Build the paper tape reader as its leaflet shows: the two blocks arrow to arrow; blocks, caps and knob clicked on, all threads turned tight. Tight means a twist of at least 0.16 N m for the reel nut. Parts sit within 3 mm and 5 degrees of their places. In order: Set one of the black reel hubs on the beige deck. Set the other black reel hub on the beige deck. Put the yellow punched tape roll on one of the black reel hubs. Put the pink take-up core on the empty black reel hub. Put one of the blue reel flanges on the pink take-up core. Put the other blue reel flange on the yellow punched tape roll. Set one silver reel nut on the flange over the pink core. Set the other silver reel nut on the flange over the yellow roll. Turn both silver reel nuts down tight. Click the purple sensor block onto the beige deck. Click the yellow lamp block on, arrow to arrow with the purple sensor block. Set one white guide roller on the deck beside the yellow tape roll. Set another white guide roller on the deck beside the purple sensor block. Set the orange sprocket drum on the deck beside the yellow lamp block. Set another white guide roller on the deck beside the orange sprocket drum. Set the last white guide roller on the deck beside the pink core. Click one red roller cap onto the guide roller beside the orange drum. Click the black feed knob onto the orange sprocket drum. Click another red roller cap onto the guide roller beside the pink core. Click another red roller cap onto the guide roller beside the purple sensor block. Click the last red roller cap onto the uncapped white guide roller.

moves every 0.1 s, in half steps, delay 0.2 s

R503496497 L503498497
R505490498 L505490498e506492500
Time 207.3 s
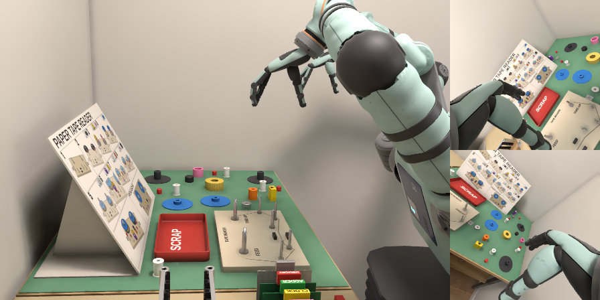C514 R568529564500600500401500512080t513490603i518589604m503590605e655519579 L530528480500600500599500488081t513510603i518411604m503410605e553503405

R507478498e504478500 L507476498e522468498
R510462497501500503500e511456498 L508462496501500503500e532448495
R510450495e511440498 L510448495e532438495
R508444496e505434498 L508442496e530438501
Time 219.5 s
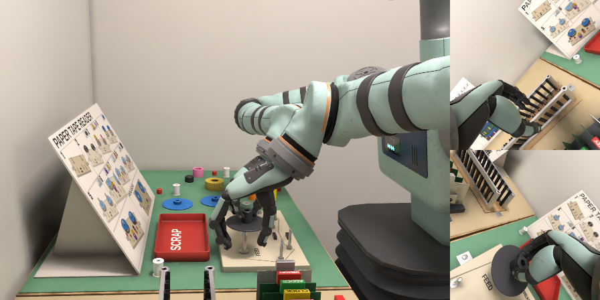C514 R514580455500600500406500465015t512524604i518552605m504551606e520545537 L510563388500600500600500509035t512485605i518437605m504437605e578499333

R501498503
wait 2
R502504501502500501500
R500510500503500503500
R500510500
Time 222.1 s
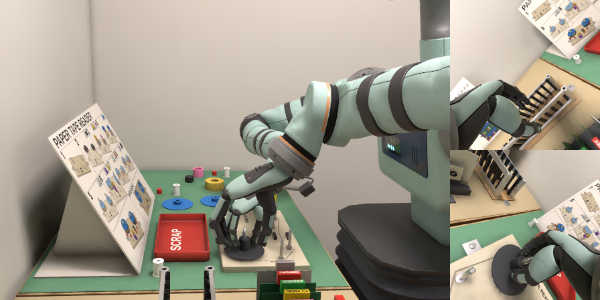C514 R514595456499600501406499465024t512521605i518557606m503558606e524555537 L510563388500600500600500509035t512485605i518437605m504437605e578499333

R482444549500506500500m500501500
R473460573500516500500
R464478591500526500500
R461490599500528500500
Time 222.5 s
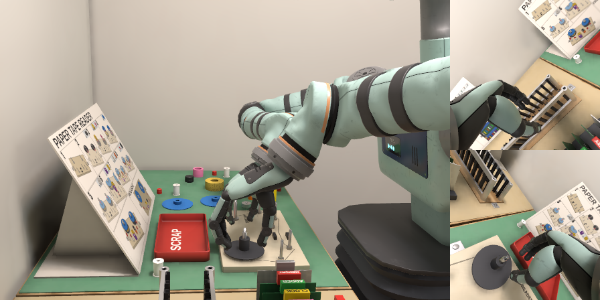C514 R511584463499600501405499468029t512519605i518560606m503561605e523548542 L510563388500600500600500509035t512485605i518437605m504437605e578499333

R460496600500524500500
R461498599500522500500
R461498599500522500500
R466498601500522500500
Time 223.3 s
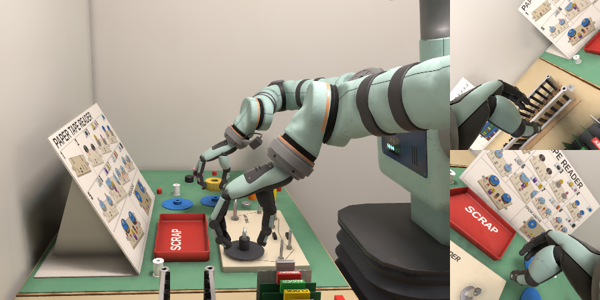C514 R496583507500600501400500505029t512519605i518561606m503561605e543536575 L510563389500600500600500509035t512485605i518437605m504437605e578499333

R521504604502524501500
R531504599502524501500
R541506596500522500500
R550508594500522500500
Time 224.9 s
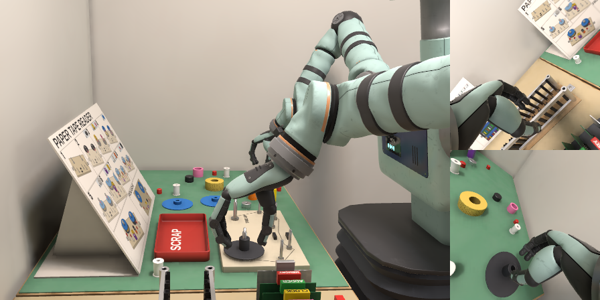C514 R532591586500600500423500563029t512519605i518561606m503561605e590485582 L510562389500600500600500509035t512485605i518437605m504437605e578499333

hold
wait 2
R503498499
R501498496
hold
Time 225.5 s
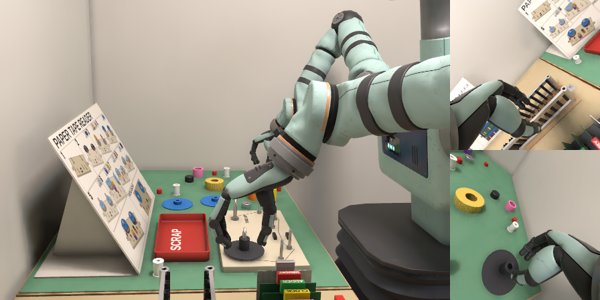C514 R532591587500600501423500563029t512519605i518561606m503561605e590485582 L510562389500600500600500509035t512485605i518437605m504437605e578499333

hold
R503516499
R503534499499502502500
R500536500
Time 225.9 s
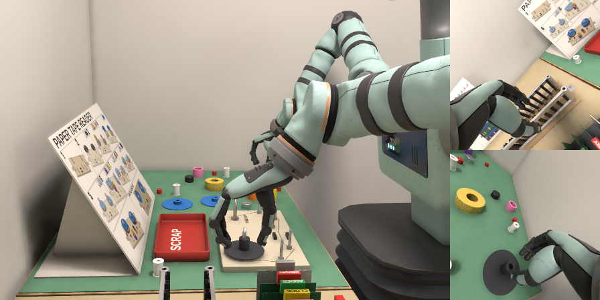C514 R532591587500600501423500563029t512519605i518561606m503561605e590485582 L510563389500600500600500509035t512485605i518437605m504437605e578499333

R500530500t500504500i500496500m500497500
R503516499t500506500i500494500m500495500
R503504499500500500500m500495500
Rt500505500i500494500m500495500
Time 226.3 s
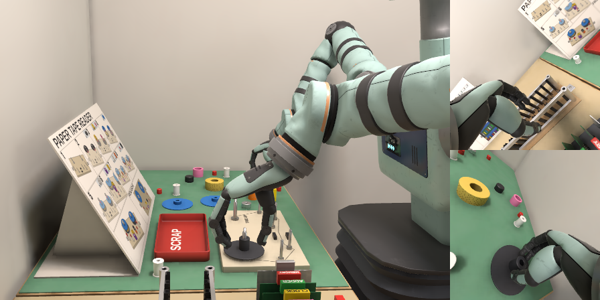C514 R532599587500600500423500564026t512520605i518559606m503560605e587492586 L510563389500600500600500509035t512485605i518437605m504437605e578499333

Rt500505500i500494500m500495500
Rt500500499i500499500m500495500
R503496499m500495500
R503484499t501504499i499496499m500499500
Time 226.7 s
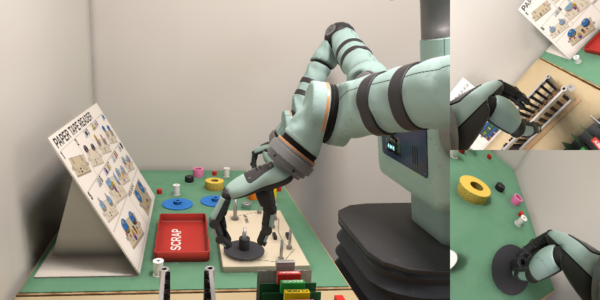C514 R532600587500600500423500564017t512524605i518554606m503554605e586493586 L510562389500600500600500509035t512485605i518437605m504437605e578499333

R501468498500498500500t501509498i499493498m500500499
R494456487500490500500t501512498i499492498m500499499
R485450471500480500500
R472450449500468500500t501510498
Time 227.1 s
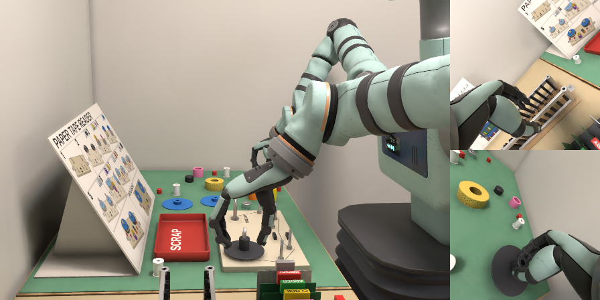C514 R532595586500600500422500563016t513524604i518553606m503553605e588490585 L510562389500600500600500509035t512485605i518437605m504437605e578499333

R460458431500456500500i500492498m500497499
R455466421499450502500t501510497
R453472416497450501500t501511497i500490497
R453476414498452499500t501513496i499490497m501496498
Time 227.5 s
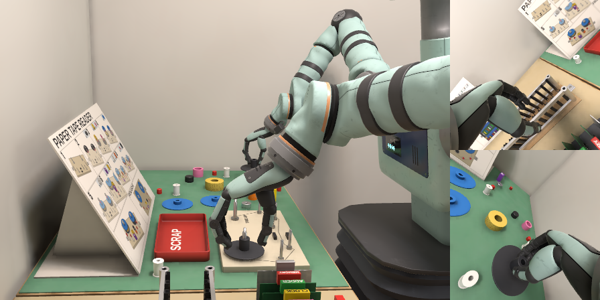C514 R524586574500600501408500539015t512525605i518553606m503553605e589484581 L510563389500600500600500509035t512485605i518437605m504437605e578499333

R454476412498454499500e475526514
R457478409499454502500e474538518
R464480409499454502500e471546521
R471484406497454501500
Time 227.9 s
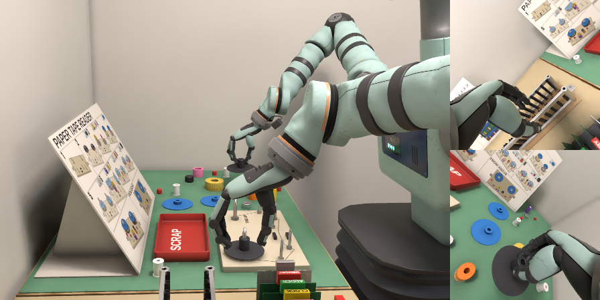C514 R514581555501600500400501504014t512525605i518553606m504552605e585487582 L510563389500600500600500509035t512485605i518437605m504437605e578499333

R477486402497456501500
R488488401497456501500
R499490401497456501500
R506494398498456499500
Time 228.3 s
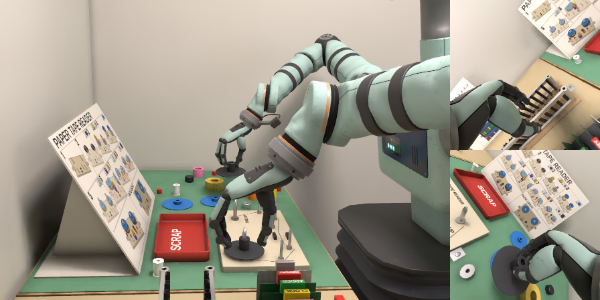C514 R507578534500600500405500470014t512525605i518553606m504552605e578502589 L510563389500600500600500509035t512485605i518437605m504437605e578499333

R513498398500456500500
R518500402499452502500
R517502410497452501500
R513508430498466499500
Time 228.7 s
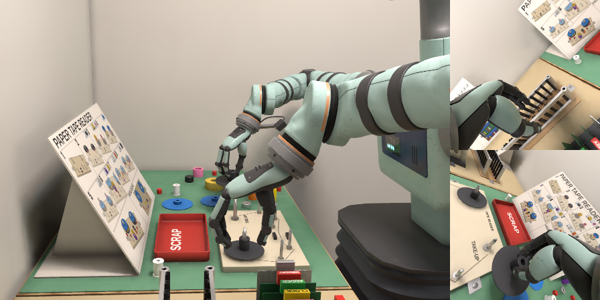C514 R508578511500600500420500439014t512525605i518553606m504552605e567528590 L510563389500600500600500509035t512485605i518437605m504437605e578499333

R511512455500482500500
R506508479
hold
R502496501498500499500
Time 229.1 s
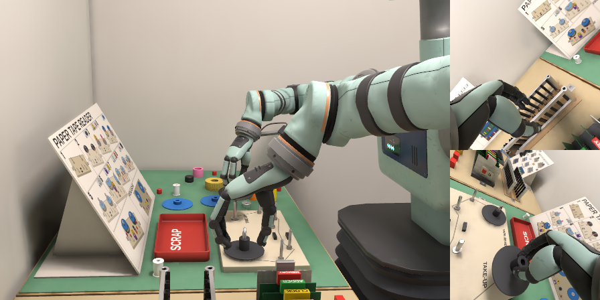C514 R510580498500600500436500423014t512525605i518553606m504552605e556539583 L510563389500600500600500509035t512485605i518437605m504437605e578499333

hold
R502498501
hold
Rt502512497m500497499
hold
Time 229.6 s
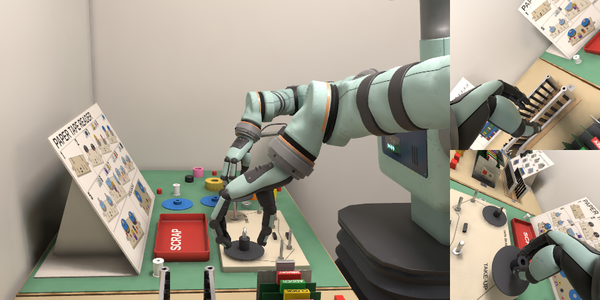C514 R510581498500600500436500423014t512525605i518553606m504552605e555540583 L510563389500600500600500509035t512485605i518437605m504437605e578499333

hold
hold
R501502503496500499500
R500506504494500500500
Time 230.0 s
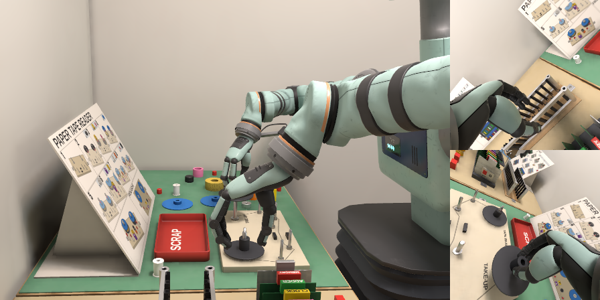C514 R510581498500600500436500423015t512525605i518553606m504552605e555540583 L510563389500600500600500509035t512485605i518437605m504437605e578499333

R503510503494500500500
R502512501
R502520501
R503530499
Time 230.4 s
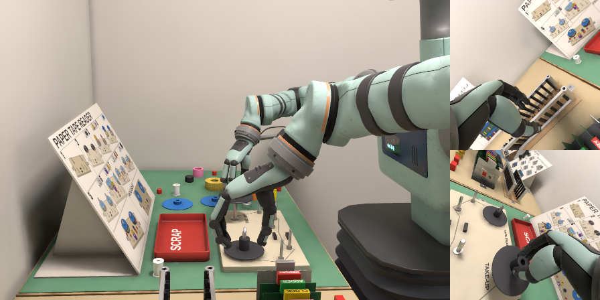C514 R510583498501600496436497423015t512525605i518553606m504552605e557541584 L510563389500600500600500509035t512485605i518437605m504437605e578499333

R503538499
R502542501t502509498i499493498
R502534501t501503499i500497499m500499499
R502522501t500499500i500501500m500501500
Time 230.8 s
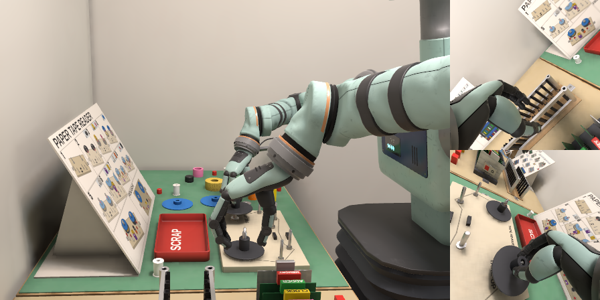C514 R510590498501600496436497423015t512525605i518553606m504552605e559546583 L510563389500600500600500509035t512485605i518437605m504437605e578499333

R504510501t500499500i500501500m500502500
Rt500498500i500502500m500502500
Rt500497500i500502500m500503500
Rt500496500i500505499m500505500
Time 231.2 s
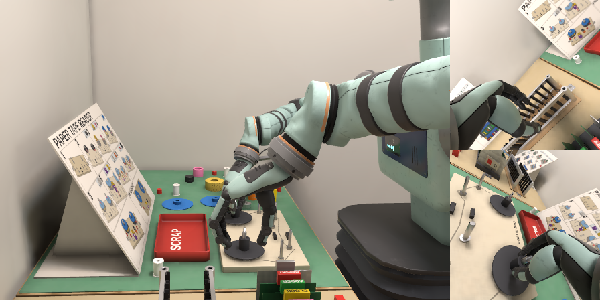C514 R510595498501600496436497423018t512524605i518555606m504554605e560550583 L510563389500600500600500509035t512485605i518437605m504437605e578499333

Ri500504499m500504500
Ri500502499m500502500
R501494498i500501500m500501500
R501476498t500498500i499501500m500502500
R500458504
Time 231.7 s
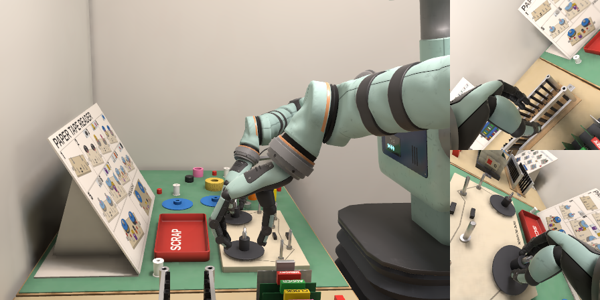C514 R511595498501600496436497423026t512520605i518559605m504559605e560549583 L510563389500600500600500509035t512485605i518437605m504437605e578499333

R496450526t500493500i500507500m500507500
R492450550500496500500t501488500i500512500m500512500
R485468573502490501500t501483500i500517500m500516500
R481488591502488501500
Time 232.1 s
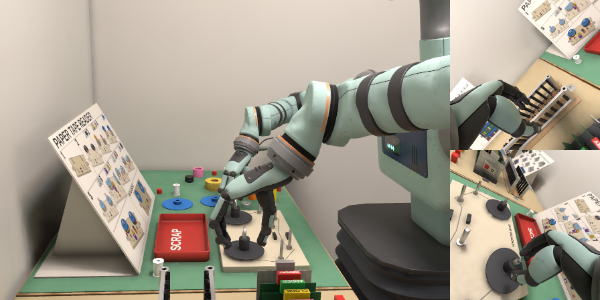C514 R510588501501600496436497423030t512518605i518561605m503561605e560543585 L510563389500600500600500509035t512485605i518437605m504437605e578499333

R478500599502488501500
R478504599502488501500m500503500
R478506599504488501500
R478506599504488501500e521498506
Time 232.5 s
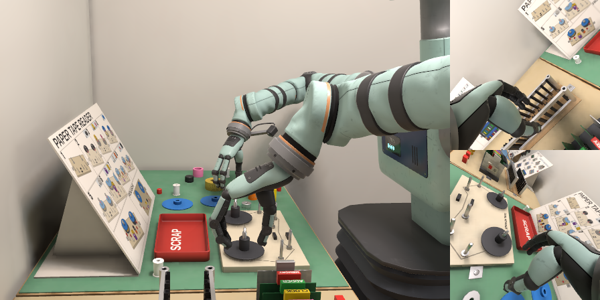C514 R506584519501600497443498418062t513502605i518577605m503576605e569529591 L510562389500600500600500509035t512485605i518437605m504437605e578499333

R480506597502488501500
R483508596504488501500
R481512595504486501500
R481512591504486501500
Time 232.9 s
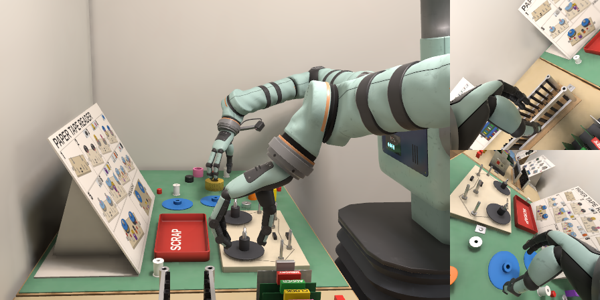C514 R501586542501600498450499413064t513501605i518578605m503577605e575526592 L510562389500600500600500509035t512485605i518437605m504437605e578498333

R485516569
R492516544502496501500
R499510521
hold
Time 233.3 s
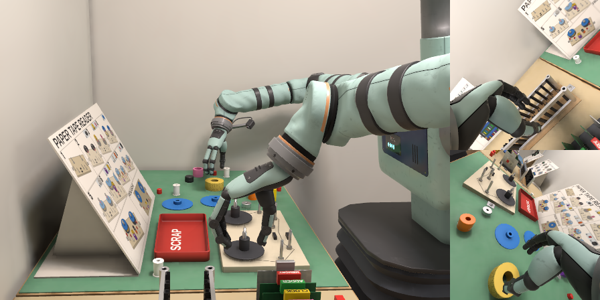C514 R496589561500600499457499410064t513501605i518578605m503577605e575531592 L510563389500600500600500509035t512485605i518437605m504437605e578498333

hold
hold
hold
hold
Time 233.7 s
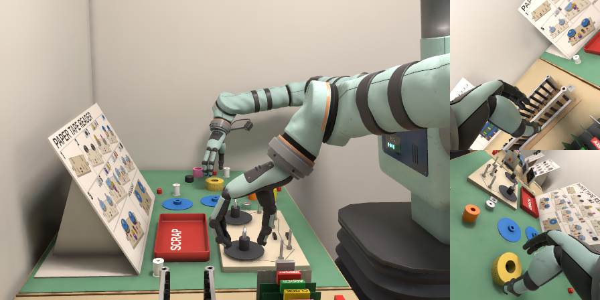C514 R496591564500600500458499409064t513501605i518578605m503577605e574533592 L510562389500600500600500509035t512485605i518437605m504437605e578498333

R501496498
hold
hold
hold
R503516497
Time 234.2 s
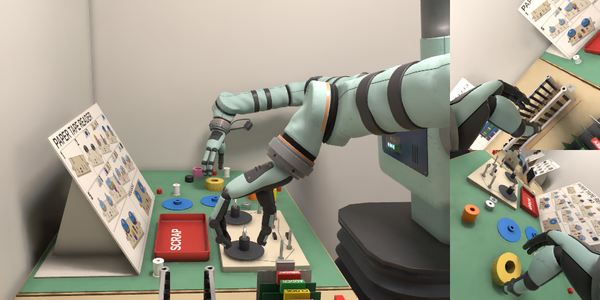C514 R496591564500600500458500409064t513501605i518578605m503577605e574533592 L510563389500600500600500509035t512485605i518437605m504437605e578498333

R505538498
R504542500
R503534499t500501500i500497500m500497500
R501518498t500503500i500495500m500495500
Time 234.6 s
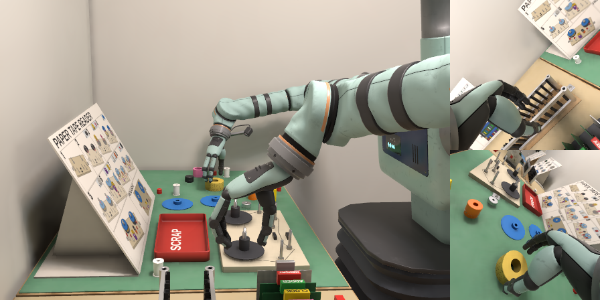C514 R496597563500600500458500409064t513501605i518578605m503577605e574536591 L510563389500600500600500509035t512485605i518437605m504437605e578498333

R503504499i500495500
R503498499t500503500i500495500m500495500
Rt500503500i500495500m500495500
Rt499503500i500495500m500495500
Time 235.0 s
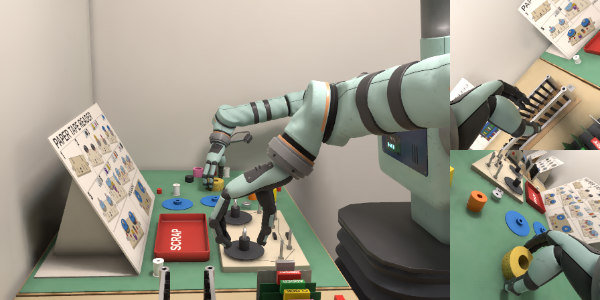C514 R496601563500600500458500409057t513503605i518573605m503573605e574540591 L510562389500600500600500509035t512485605i518437605m504437605e578498333

Rt499503500i500495500m500495500
Rt500499500i500499500m500499500
R503494499t500504500i500498500
R503482499t501509500i500496500m500499499
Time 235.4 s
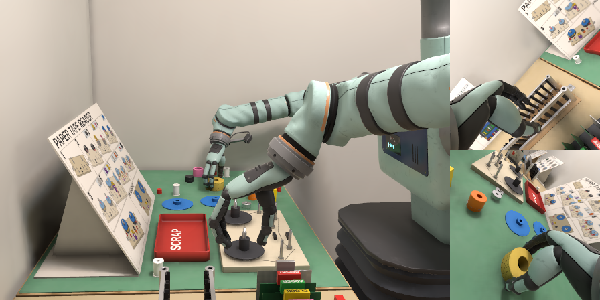C514 R496601563500600500458500409052t513504605i518569605m503569606e574540591 L510563389500600500600500509035t512485605i518437605m504437605e578498333

R503468497t501512499i500494499m500497499
R511456483
R518448464t500511499i500492499m500495499
R527450440
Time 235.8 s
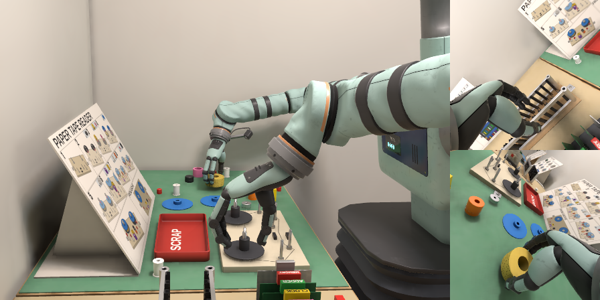C514 R496597563500600500458500409050t513506605i518569605m503569605e574538591 L510563389500600500600500509035t512485605i518437605m504437605e578498333

R535456419e505448504
R540464410e501452503
R542472407e498470499
R540474406
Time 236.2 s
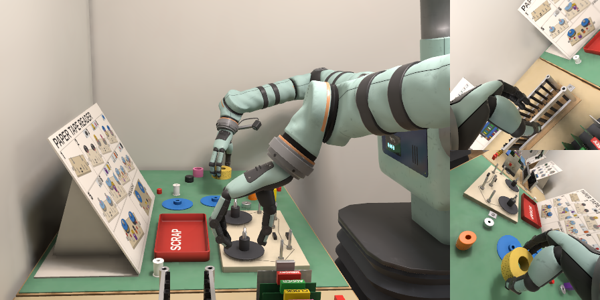C514 R502587548499600501458500409050t513506604i518568605m503569605e577527593 L510563389500600500600500509035t512485605i518437605m504437605e578499333

R540476406
R537480403
R531482401
R525484400
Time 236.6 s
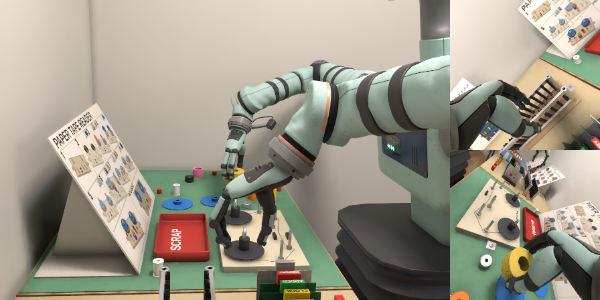C514 R510582527499600501458500409050t513506604i518568605m503569605e575521592 L510562389500600500600500509035t512485605i518437605m504437605e578499333

R521486399
R517488397
R513488396
R506490398
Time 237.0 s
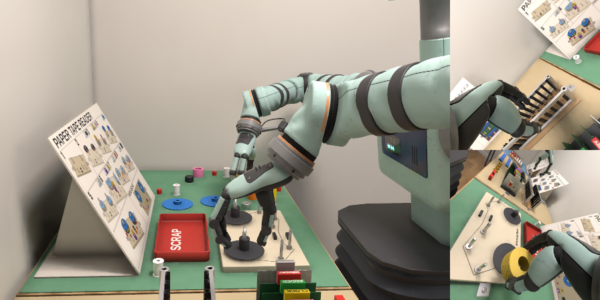C514 R515580505499600500458500409050t513506604i518568605m503569605e565531589 L510563389500600500600500509035t512485605i518437605m504437605e578499333

R504494399t501511500m500495500
R500496397
R498498397e424542407
R498500399500500500500e434538403
